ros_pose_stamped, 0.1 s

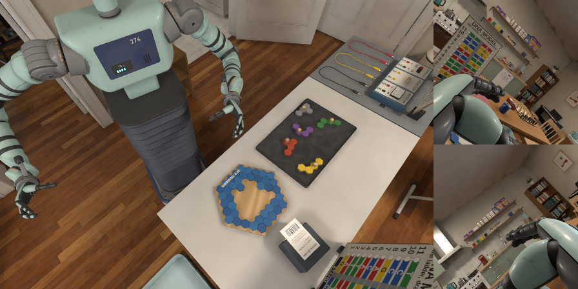R 335 -422 270, 58 80 13, 77 -59 23, 81, tips 13 -10 103, 18 89 104, 3 90 105. L 407 163 316, 37 -93 2, -93 -37 -1, 81, tips 13 10 103, 18 -89 104, 3 -89 105. Base. Camera 795 -47 930, -47 22 -85, 48 87 -4
right_pose: {position: {x: 0.3349, y: -0.4216, z: 0.2702}, orientation: {x: -0.548, y: -0.365, z: -0.705, w: 0.264}}
right_gripper: {position: 0.0806}
right_thumb: {thumb_x: 0.0126, thumb_y: -0.0103, thumb_z: 0.1033}
right_index: {index_x: 0.0178, index_y: 0.0890, index_z: 0.1043}
right_middle: {middle_x: 0.0034, middle_y: 0.0896, middle_z: 0.1053}
left_pose: {position: {x: 0.4069, y: 0.1633, z: 0.3164}, orientation: {x: 0.576, y: -0.396, z: 0.593, w: 0.401}}
left_gripper: {position: 0.0806}
left_thumb: {thumb_x: 0.0127, thumb_y: 0.0102, thumb_z: 0.1033}
left_index: {index_x: 0.0178, index_y: -0.0890, index_z: 0.1043}
left_middle: {middle_x: 0.0034, middle_y: -0.0895, middle_z: 0.1053}
base: {forward: 0.0000, left: 0.0000, turn_left: 0.000}

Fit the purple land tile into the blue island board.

right_pose: {position: {x: 0.3351, y: -0.4210, z: 0.2659}, orientation: {x: -0.548, y: -0.366, z: -0.705, w: 0.263}}
left_pose: {position: {x: 0.4071, y: 0.1639, z: 0.3123}, orientation: {x: 0.576, y: -0.396, z: 0.593, w: 0.401}}
base: {forward: 0.0000, left: -0.0001, turn_left: 0.000}
